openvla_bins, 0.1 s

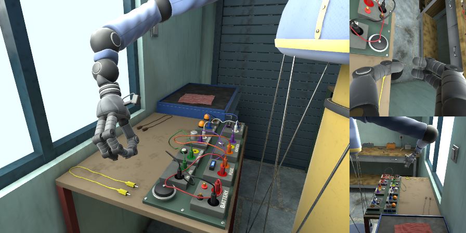R -134 108 550, 28 92 -28, -35 -18 -92, 18, tips 0 -22 159, 15 20 160, -15 19 160. Base. Camera 453, 1 -93 -36

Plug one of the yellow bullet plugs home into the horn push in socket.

126 121 135 131 134 121 31 128 128 128 128 128 128 128 128 128 128 128 128
